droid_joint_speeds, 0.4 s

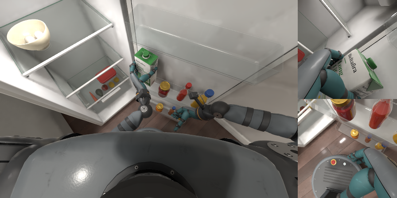R joints 30 74 -81 126 61 -39 81, 209 -129 72, -50 62 -60, 72 -8 -69, 96, tips 15 -12 123, 21 106 124, 4 106 125, -13 107 122, -28 104 102. L joints -5 7 -45 104 95 57 -6, 449 27 212, 90 -44 0, -44 -90 0, 84, tips 15 5 124, 21 -94 126, 4 -94 126, -13 -95 122, -28 -92 108. Torso joints 556. Camera 108 0 640, 36 1 -93, 3 -100 0

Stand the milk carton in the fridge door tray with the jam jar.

[0.00, 0.00, 0.00, 0.00, -0.01, 0.00, 0.01, 0.00, 0.000, 0.000, 0.000, 0.000, 0.000, 0.000, 0.000, 0.000, 0.000, 0.000, 0.000, 0.000, 0.000, 0.000, 0.000, 0.07, -0.12, -0.06, -0.27, -0.13, 0.04, 0.16, 0.27, 0.000, 0.000, 0.000, 0.000, 0.000, 0.000, 0.000, 0.000, 0.000, 0.000, 0.000, 0.000, 0.000, 0.000, 0.000, 0.000]
